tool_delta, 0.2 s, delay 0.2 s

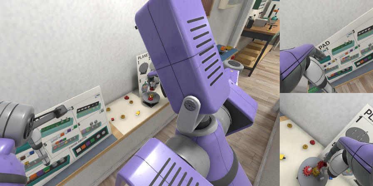R 93 525 760, -1 100 0, -78 0 62, 7, tips 15 32 124, 16 61 126, 7 45 64, -10 43 56. L -276 370 227, 0 100 0, 76 0 -65, 96, tips 15 12 123, 21 -106 124, 4 -106 125, -13 -107 122. Base. Camera 1544, 2 61 80, 100 -3 0

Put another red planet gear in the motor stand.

R473485519500500498493t501509497i501491497m500500500r500500500 L500500500500500500500 B500500500
